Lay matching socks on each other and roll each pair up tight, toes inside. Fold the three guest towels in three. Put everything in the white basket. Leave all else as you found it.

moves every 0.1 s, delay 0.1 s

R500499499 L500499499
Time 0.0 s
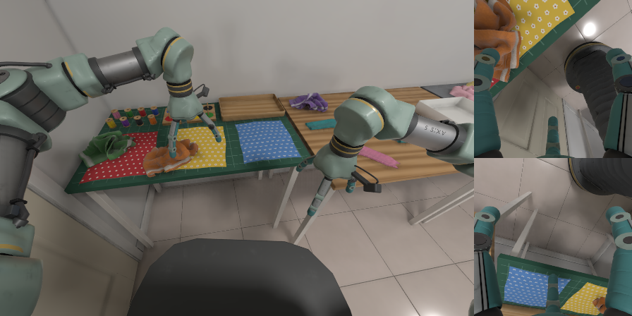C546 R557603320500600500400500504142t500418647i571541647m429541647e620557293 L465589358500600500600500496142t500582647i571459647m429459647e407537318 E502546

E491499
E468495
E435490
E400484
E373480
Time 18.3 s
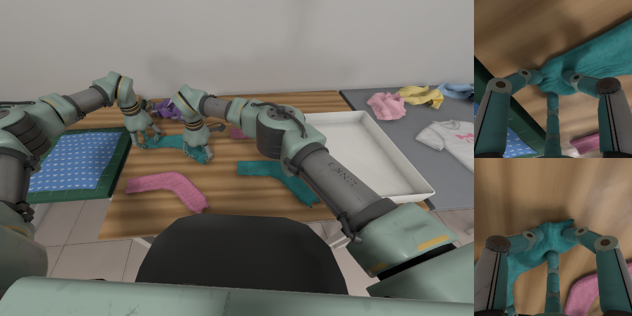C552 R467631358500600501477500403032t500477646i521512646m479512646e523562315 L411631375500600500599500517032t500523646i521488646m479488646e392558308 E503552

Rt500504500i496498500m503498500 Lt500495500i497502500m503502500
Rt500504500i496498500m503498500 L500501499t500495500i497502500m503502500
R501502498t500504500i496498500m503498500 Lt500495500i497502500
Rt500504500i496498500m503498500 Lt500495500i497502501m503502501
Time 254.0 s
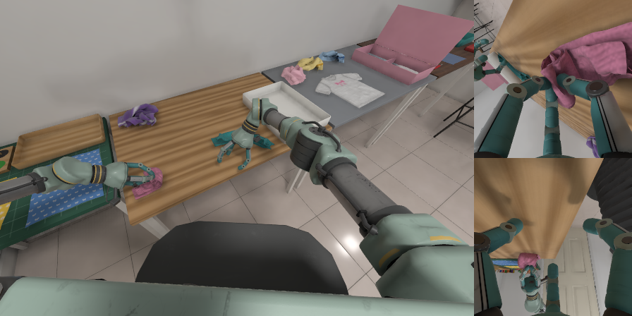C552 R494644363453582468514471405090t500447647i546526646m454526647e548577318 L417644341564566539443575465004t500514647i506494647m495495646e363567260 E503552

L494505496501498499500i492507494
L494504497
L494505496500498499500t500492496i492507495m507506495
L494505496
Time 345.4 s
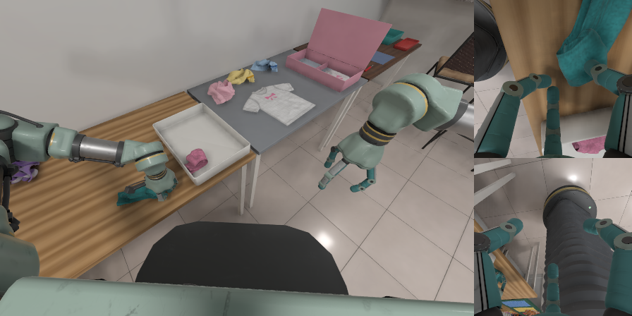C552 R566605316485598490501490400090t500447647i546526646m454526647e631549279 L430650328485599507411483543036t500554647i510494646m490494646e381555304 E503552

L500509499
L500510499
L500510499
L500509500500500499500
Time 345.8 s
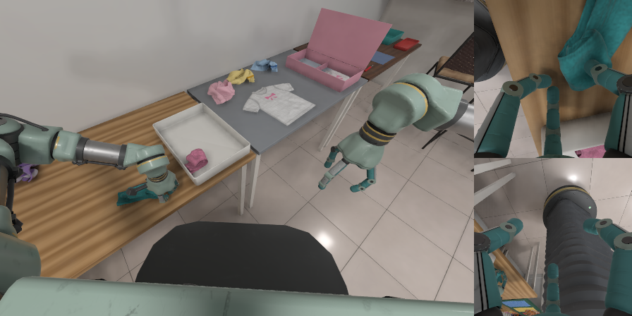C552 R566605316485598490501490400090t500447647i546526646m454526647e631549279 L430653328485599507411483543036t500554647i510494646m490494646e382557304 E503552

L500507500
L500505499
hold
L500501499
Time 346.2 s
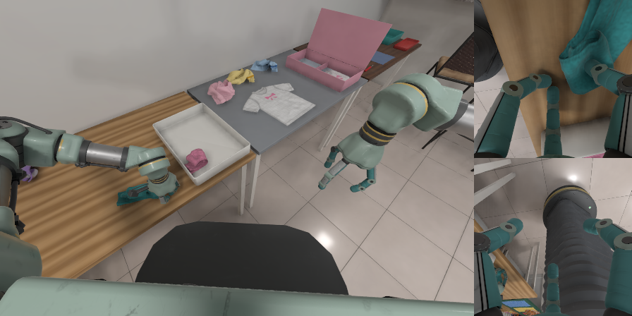C552 R566605316485598490501490400090t500447647i546526646m454526647e631549279 L430655328486599507411484543036t500554647i510494646m490494646e382559304 E503552

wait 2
L498500500500501500500t500496500i498501500m502501500
L497500501500501501500t500494500
L496500501
L496500501500500501500t500495500
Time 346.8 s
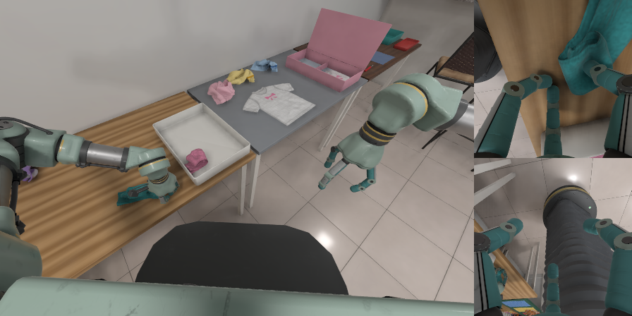C552 R566605316485598490501490400090t500447647i546526646m454526647e631549279 L429656329485599507412483544032t500552646i508495646m491495647e382560304 E503552

L496500501500500501500t500495500
L496500501501500501500t500495500e503497503
L496500501501500502500t500495500e504497504
L496500501t500495500
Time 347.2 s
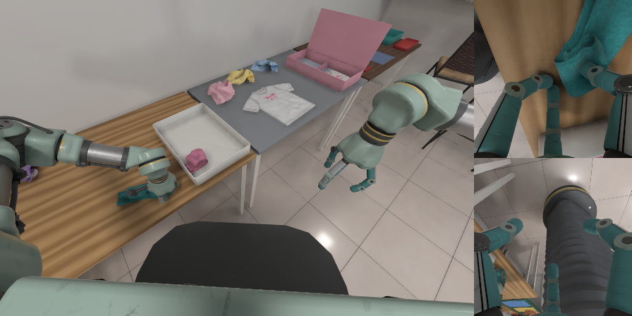C552 R566605316485598490501490400090t500447647i546526646m454526647e631549279 L428656329484598508412482544028t500548646i508496646m492495646e382559304 E503552

L496499501501500502500t500495500
L496499501t500495500
L496499501501500502500t500495500
L496500501t500495500
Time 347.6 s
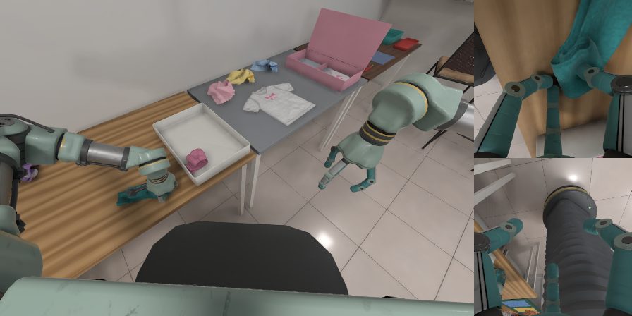C552 R566605316485598490501490400090t500447647i546526646m454526647e631549279 L427655330481598509412479543025t500543646i508496646m492495646e383558305 E503552

L496500502501500502500t500495500
L496500502501500502500t500495500
L496499501501500503500t500495500
L496499501501500503500t500495500
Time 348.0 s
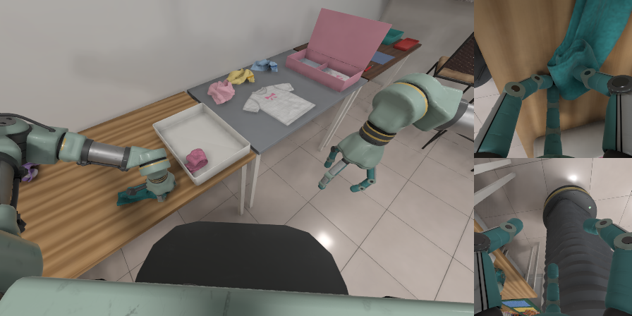C552 R566605316485598490501490400090t500447647i546526646m454526647e631549279 L426656330479597510413477543022t500538646i508496646m492495646e383558305 E503552

L496499501502500503500t500495500
L496500501502501503500t500495500
L496500501502500503500t500495500
L496500501502500504500t500495500
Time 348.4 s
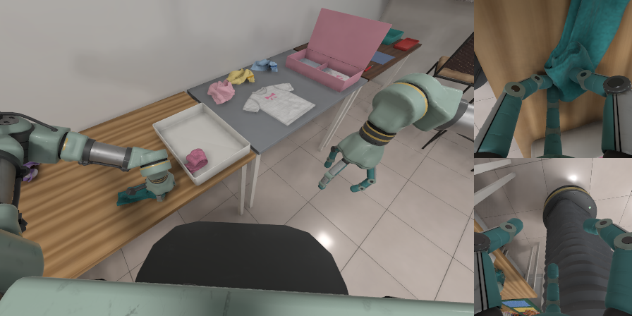C552 R566605316485598490501490400090t500447647i546526646m454526647e631549279 L425655331476596512414473543018t500532646i508495646m492495646e384558306 E503552

L496500501502500504500t500495500
L496500501502500505500t500495500
L496500501503500505500t500495500
L496500501503500506500t500495500
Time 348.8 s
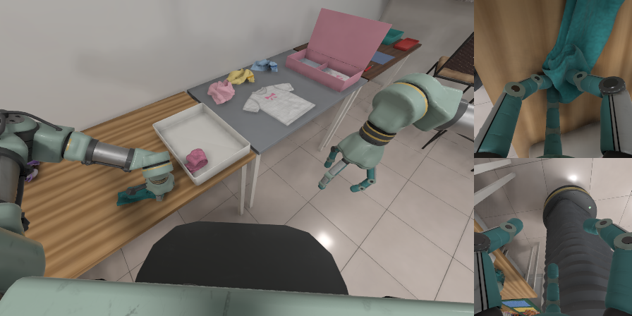C552 R566605316485598490501490400090t500447647i546526646m454526647e631549279 L423655332471595514415468542015t500527646i508495646m492495646e386558307 E503552

L496500501504500506500t500495500
L496499501504500507500t500495500
L496500501504500508500t500495500
L496500500504500510500t500495500
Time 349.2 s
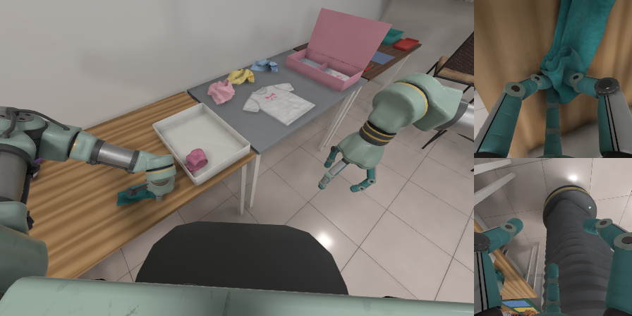C552 R566605316485598490501490400090t500447647i546526646m454526647e631549279 L422655332465592517418461541012t500523647i508495646m492495647e388558309 E503552

L497501500505500511500t500494500
L497500500505500511500t500494499
L498500499504500508500t500493499
Lt500493499
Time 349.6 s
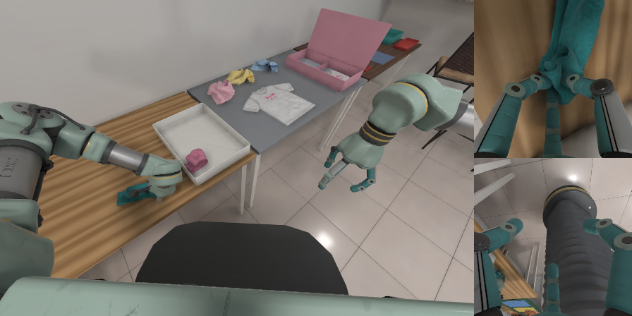C552 R566605316485598490501490400090t500447647i546526646m454526647e631549279 L421655333455586522423450539010t500519648i508495646m492494647e394559313 E503552

Lt500497499
Lt500493497i494505497m507505497
Lt500488494i488508493m513509493
Lt500485493i485510490m516510490
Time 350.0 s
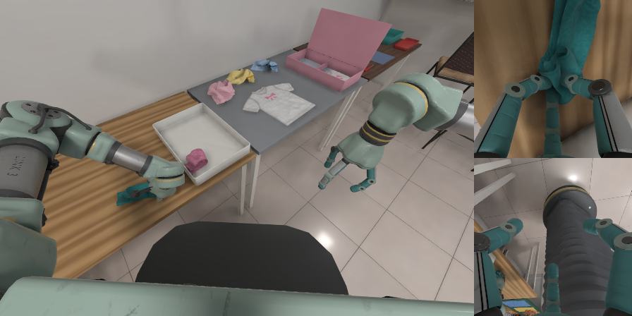C552 R566605316485598490501490400090t500447647i546526646m454526647e630549279 L421655333452585523424447538007t500517648i506495646m493495646e396559315 E503552

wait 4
L499497500498499494500
L499494501496498489500
L499491502494497485500
L499490501494497484500
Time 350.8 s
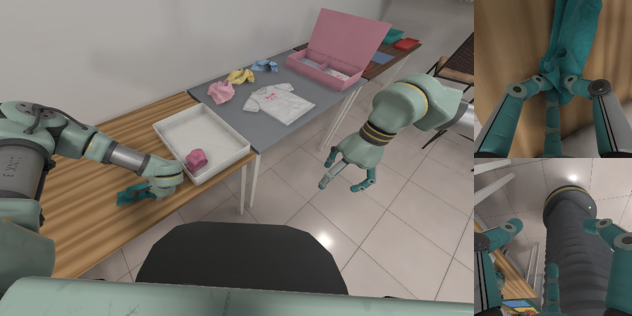C552 R566605316485598490501490400090t500447647i546526646m454526647e630549279 L421655333456587521422451538004t500516647i505496645m495496646e393558313 E503552

L499490501493496484500
L499489501493496484500e475493480
L499489501493495484500e476493480
L499489501493495483500e478495480
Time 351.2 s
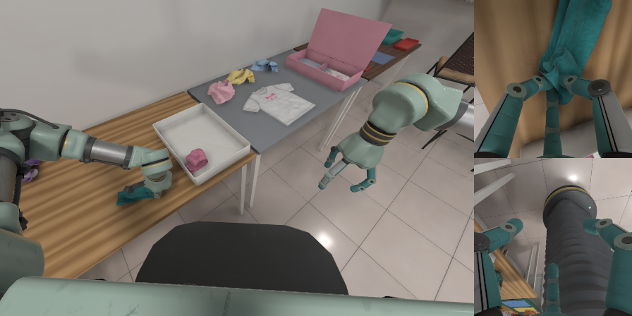C552 R566605316485598490501490400090t500447647i546526646m454526647e631549279 L421653333470595513413468538004t500516647i505496645m495496646e384556306 E503552

L498489501493494483500e478497479
L498489501494494482500e480499479
L497489501494493482500
L497489501494493481500
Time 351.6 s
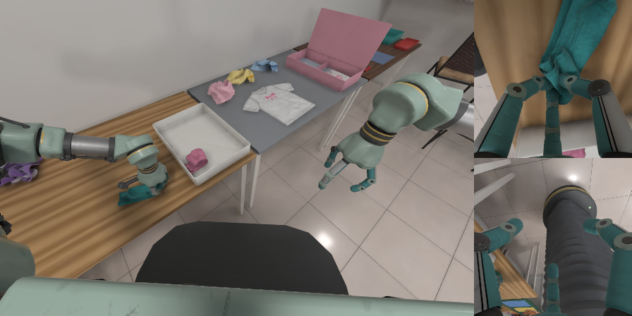C552 R566605316485598490501490400090t500447647i546526646m454526647e631549279 L421649333487599505407486534004t500516647i505496645m495496646e377555300 E503552

L496489501494492481500
L495489502495492481500
L495490501495491481500
L494492501495491481500
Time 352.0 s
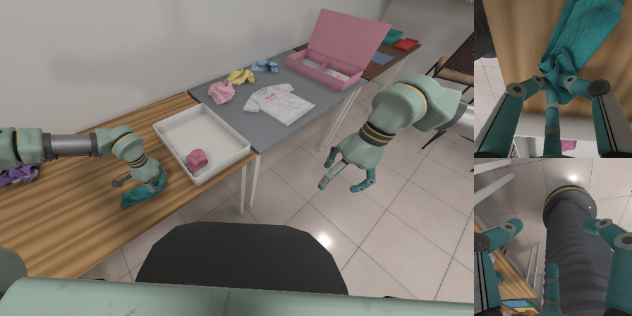C552 R566605316485598490501490400090t500447647i546526646m454526647e631549279 L421647334507600498404507527004t500516647i505496646m495496646e371555292 E503552

L494493500496491481500
L494493501497491481500
L493494500497490480500
L492494501497490480500
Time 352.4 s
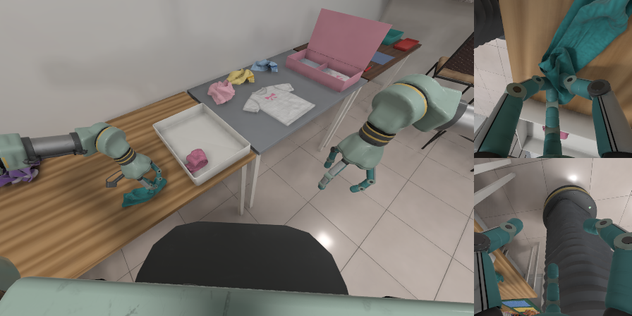C552 R566605316485598490501490400090t500447647i546526646m454526647e631549279 L420645334527596495405528517004t500516647i505496646m495496646e367557286 E503552

L491495500498490481500
L490496500498490482500
L491496500499490483500
L490497500500490484500
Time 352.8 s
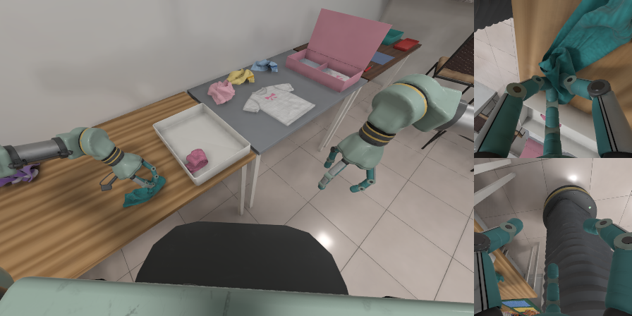C552 R566605316485598490501490400090t500447647i546526646m454526647e631549279 L418644335547588496412547506004t500515647i505496646m495495646e363560279 E503552

L490498500500490485500
L490499499501490486500
L490500499501491487500
L489500498501491488500
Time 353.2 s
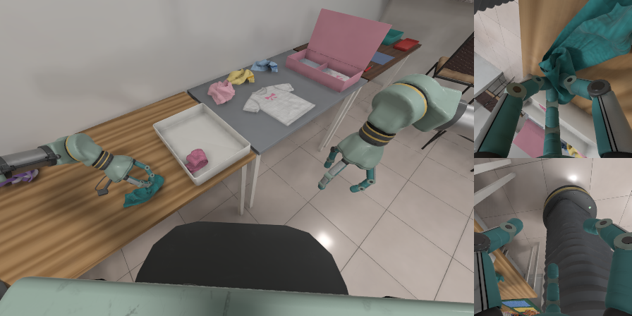C552 R566605316485598490501490400090t500447647i546526646m454526647e631549279 L415643335561579502421561497004t500515647i506496646m495495646e361562275 E503552

L489501499501491489500
L490502498501491490500
L490502499501492492500
L491502498501493493500
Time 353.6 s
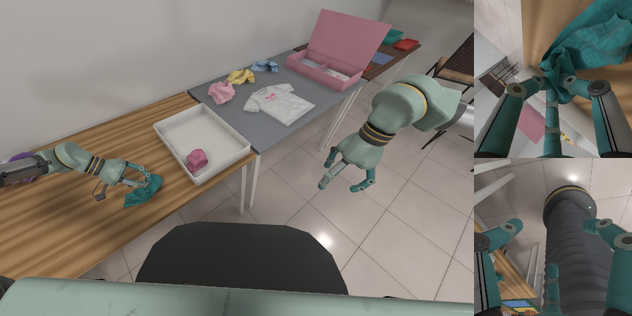C552 R566605316485598490501490400090t500447647i546526646m454526647e631549279 L412643335570571509429570491004t500515647i506496646m495495646e360564271 E503552

L491502499501494495500
L492503498501495496500
L492503499501495497500
L492504498501495497500
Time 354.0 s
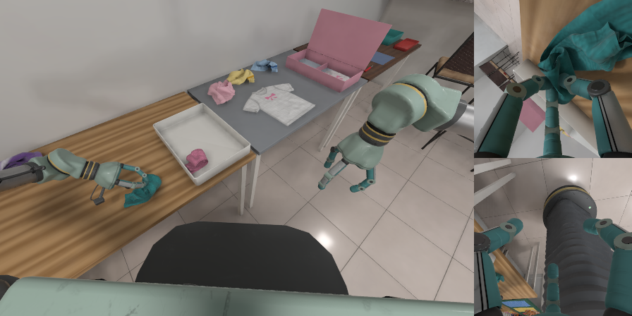C552 R566605316485598490501490400090t500447647i546526646m454526647e631549279 L409644335573567515435575487004t500515647i506496646m495495646e359565268 E503552

L492504499501496497500
L492504498501496498500
L492504499501497498500
L493505498500497498500
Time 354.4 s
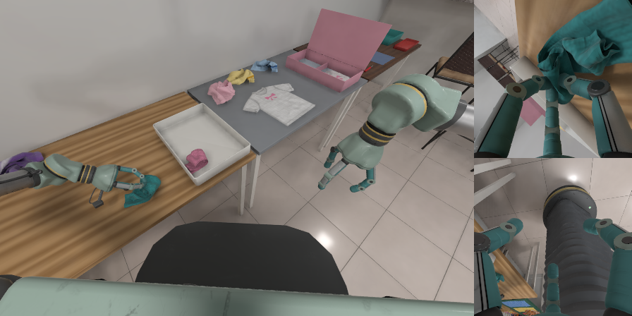C552 R566605316485598490501490400090t500447647i546526646m454526647e631549279 L407646335574564519438577485004t500515647i506496646m495495646e359566267 E503552

L493505499
L494505499500498499500
L496504499
hold
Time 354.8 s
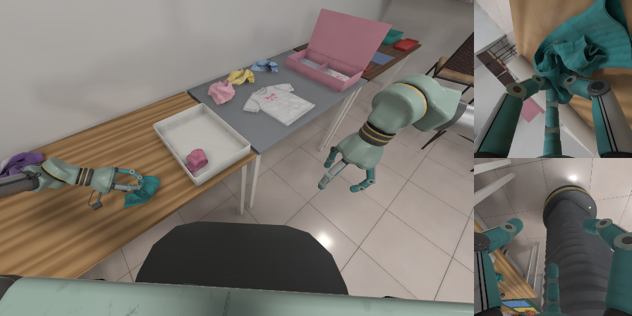C553 R569607314485598490499490400090t500447647i546526646m454526647e633552276 L407650336575563520439578484004t500515647i506496646m495495646e361570268 E503552

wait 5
L501498499
hold
hold
L501498499
hold
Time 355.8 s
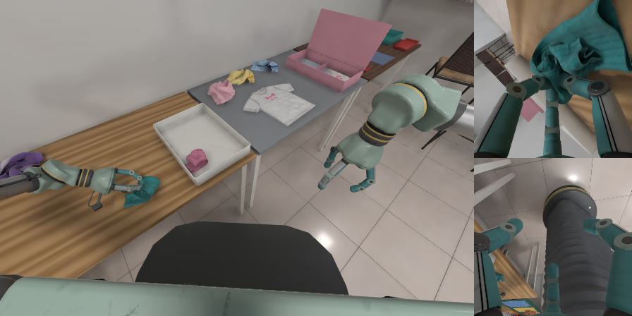C552 R566605316485598490501490400090t500447647i546526646m454526647e631549279 L404649335575563521440578483004t500515647i506496646m495495646e359568267 E503552

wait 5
L501499498499500503500
L501498497498500507500
L502498496497500512500
L502497495496500516500
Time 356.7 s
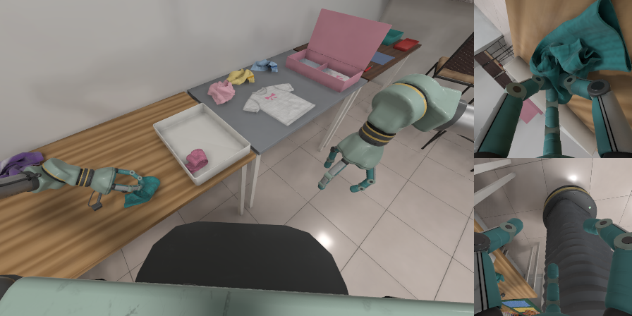C553 R569607314485598490499490400090t500447647i546526646m454526647e633552276 L407651335573566519437575483004t500515647i506496646m495495646e361570268 E503552

L503498494495501519500
L503498494494501522500
L503499495493500523500
L503499497493500524500
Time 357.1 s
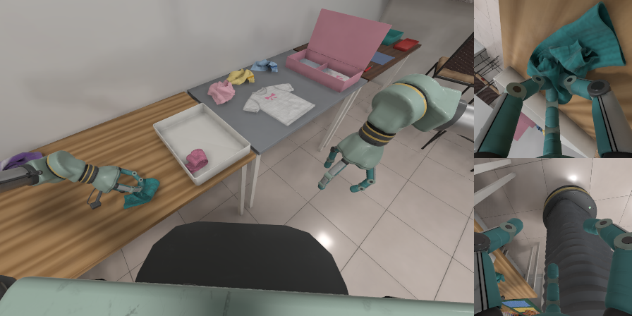C553 R569607314485598490499490400090t500447647i546526646m454526647e633552276 L407651333558580515423560480004t500515647i506496646m495496646e360565267 E503552

L503500497493500524500
L503501498494500525500e507489522
L503502498494500525500
L503502499494499525500
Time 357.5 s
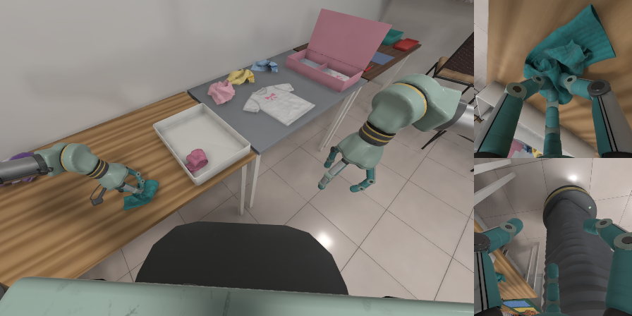C552 R566605316485598490501490400090t500447647i546526646m454526647e631549279 L405650332536593509411537475003t500516647i506496645m495496645e359559270 E503552

L503502499494499525500
L503502499494500525500
L503503499494500525500
L503503499494500524500
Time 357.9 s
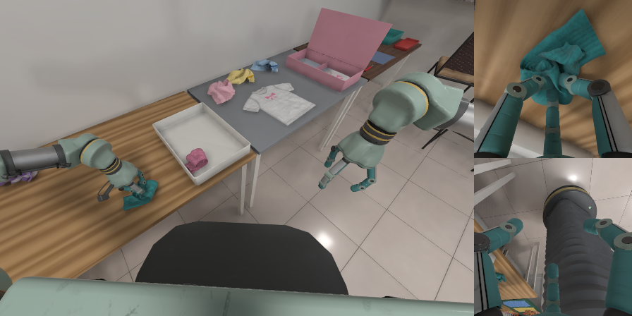C552 R571611318485598490501490400090t500447647i546526646m454526647e635556281 L409658335511599503404511474003t500516647i506497645m495497645e367563282 E503552

L503503499494500523500
L503503500494500521500
L503503500495500518500
L502502500496500515500
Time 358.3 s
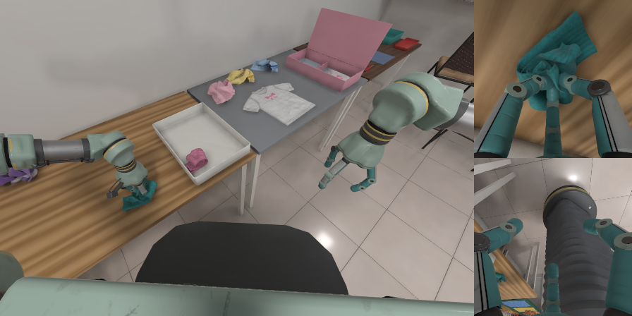C552 R571612318485598490501490400090t500447647i546526646m454526647e635556281 L409659334487599496404487474003t500516647i506497645m495497645e373563293 E503552

hold
hold
hold
hold
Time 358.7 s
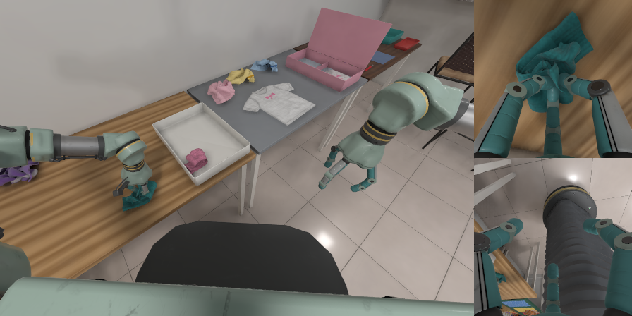C552 R570612318485598490501490400090t500447647i546526646m454526647e635556281 L409659335477597494406476474003t500516647i506497645m495497645e378562300 E503552

hold
Lt500504499i505497502m495497502
Lt500505500
Lt500506500
Lt500508501
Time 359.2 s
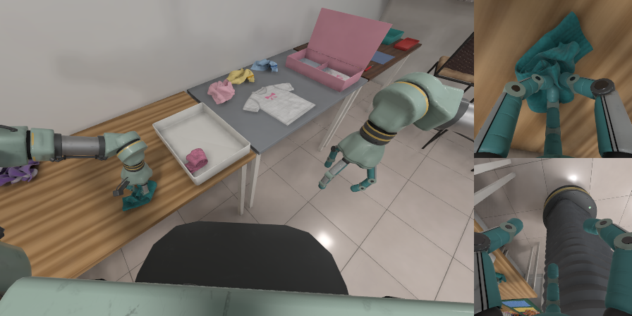C552 R570612318485598490501490400090t500447647i546526646m454526647e635556281 L409659335476597494406476474008t500520647i507497645m493496646e379562300 E503552

L500501498t500508501
Lt500508501
Lt500508501
Lt500508501
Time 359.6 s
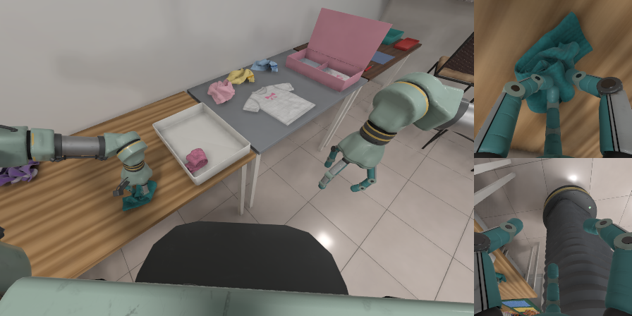C552 R571612318485598490501490400090t500447647i546526646m454526647e635556281 L409659335476597494407475474015t500529648i507496645m492496646e379562300 E503552

Lt500508500
Lt500508500
Lt500508500
Lt500508500
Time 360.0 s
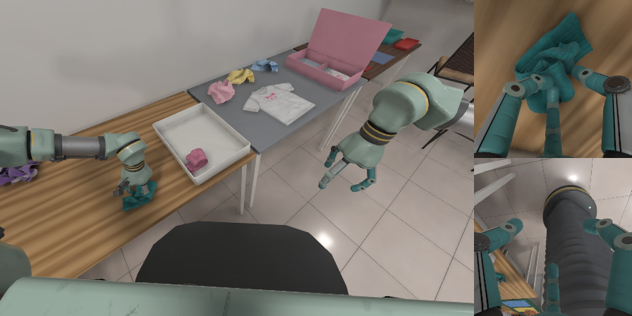C552 R570612318485598490501490400090t500447647i546526646m454526647e635556281 L409659335476597494407475474021t500539648i507496645m492496646e379562300 E503552

Lt500508500
Lt500508499
Lt500507499
Lt500507499
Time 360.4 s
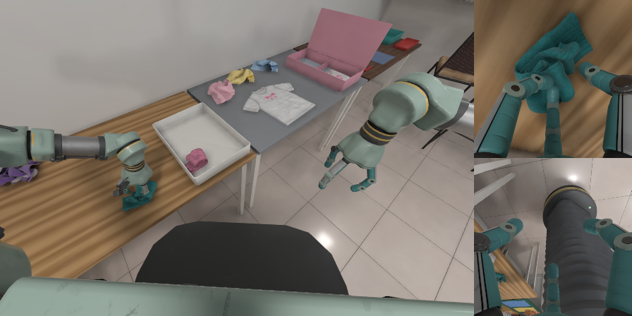C552 R570612318485598490501490400090t500447647i546526646m454526647e635556281 L409659335476597494407475474028t500548648i507496645m492496646e379562300 E503552

L500499498t500507499
L500497498
L499494499
L499490499
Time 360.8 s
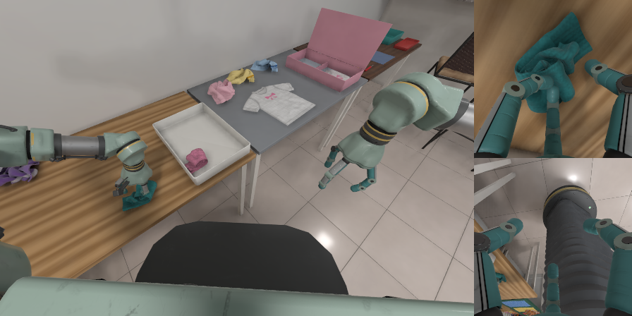C552 R570612318485598490501490400090t500447647i546526646m454526647e635556281 L409659335476597494407475474033t500556647i507496645m492496646e379562300 E503552

L499488499
L500486498
L500487499
L500489499500502500500
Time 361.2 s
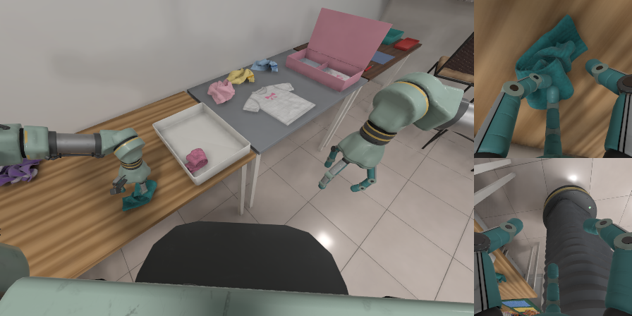C552 R571612318485598490501490400090t500447647i546526646m454526647e635556281 L409655334477597493406476474036t500556647i510495646m491495647e378561299 E503552

L501492499500503499500
L502494499500504499500
L504495499500505498500
L506495499501505498500
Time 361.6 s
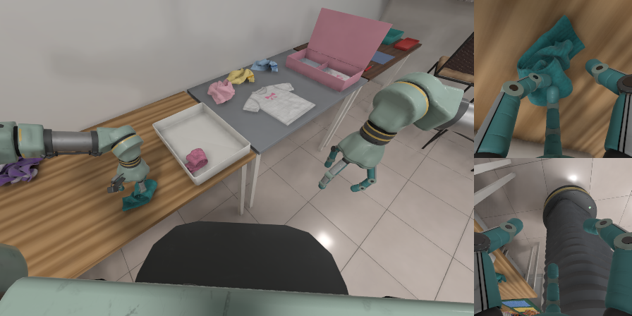C552 R571612318485598490501490400090t500447647i546526646m454526647e635556281 L409653334477597494406477477037t500556647i510495647m491494647e377559298 E503552

L508495499501506498500e503494504
L510495499501506498500e504495505
L512496499500506499500e506496507
L514496499500506499500
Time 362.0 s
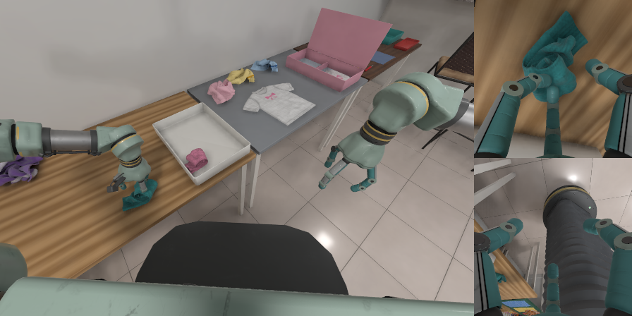C552 R571612318485598490501490400090t500447647i546526646m454526647e635556281 L412652335479598496404479483037t500556647i510495647m491494647e378558298 E503552

L515496499500506498500
L517497499500506498500
L518498499500505498500
L520498500500505498500
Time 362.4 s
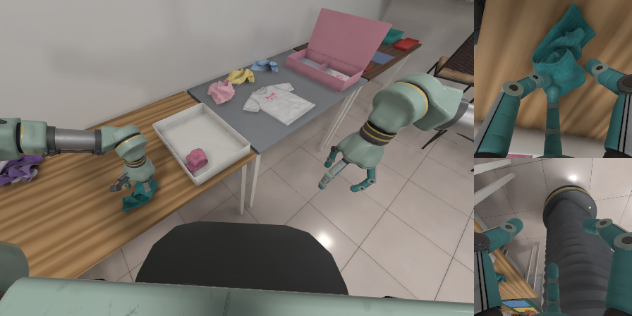C552 R566605316485598490501490400090t500447647i546526646m454526647e631549279 L412644332480598497403480489037t500556647i510495647m491494647e374551297 E503552

L521498500500505498500
L521498499501505498500
L519498499501505499500
L516498499501504499500
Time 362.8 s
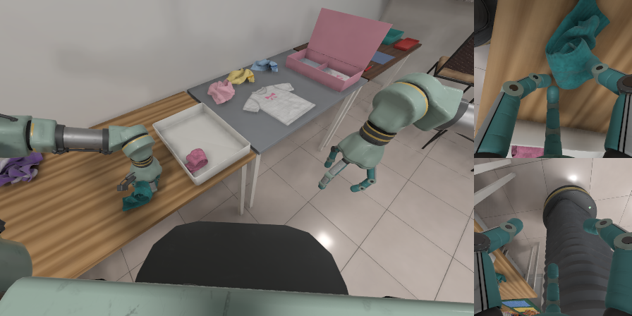C552 R566605316485598490501490400090t500447647i546526646m454526647e631549279 L419644332482598498402482494037t500556647i510495647m491494647e377551300 E503552

L512498499500503499500
hold
hold
L501499499
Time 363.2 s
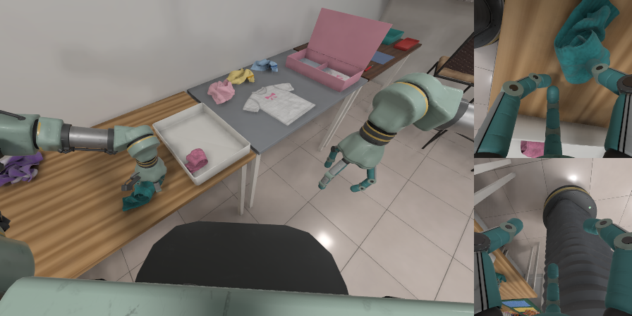C552 R566605316485598490501490400090t500447647i546526646m454526647e631549279 L422644332483599499402483497037t500556647i510495647m491494647e379551302 E503552

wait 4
L499499499
hold
hold
L499500499
L499502499
L499504499500501501500
L499506499
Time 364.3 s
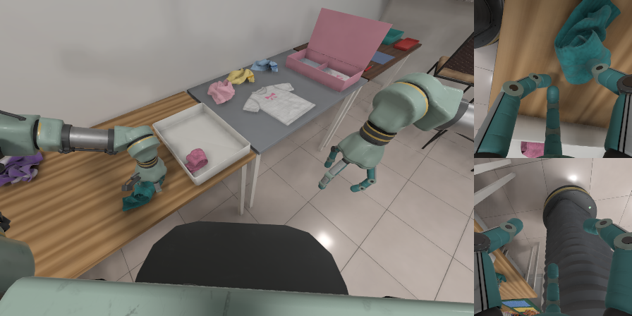C552 R566605316485598490501490400090t500447647i546526646m454526647e631549279 L422645332483599499401483497037t500556647i510495647m491494647e379552302 E503552

L499508499500502501500
L499509499501502500500
L499510499501502500500
L498510499501502500500
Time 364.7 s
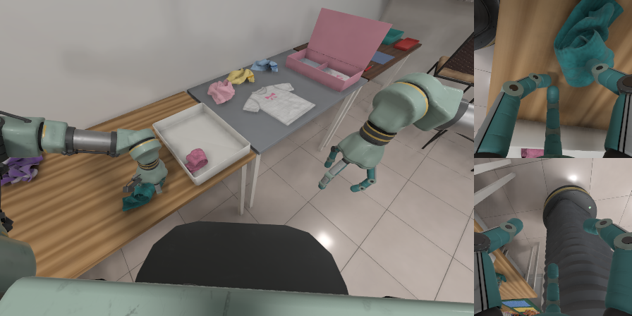C552 R566605316485598490501490400090t500447647i546526646m454526647e631549279 L422647332482598500402482499037t500556647i510495647m491494647e379553302 E503552

L498510499500502501500
L498510498500502501500
L499510498500502501500
L499510498500502500500
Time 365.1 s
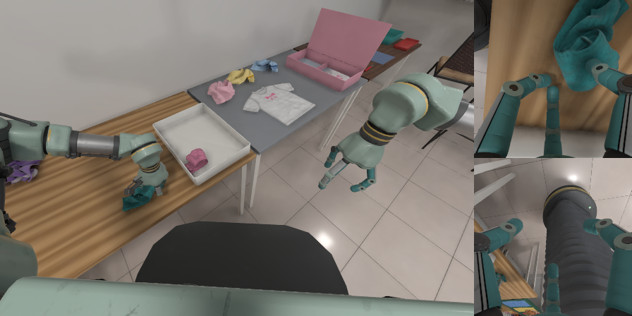C552 R566605316485598490501490400090t500447647i546526646m454526647e631549279 L421651332482598500402482501037t500556647i510495647m491494647e380555302 E503552

L499509499500502500500
L498509499500502500500
L499507499
L499506499e505503504
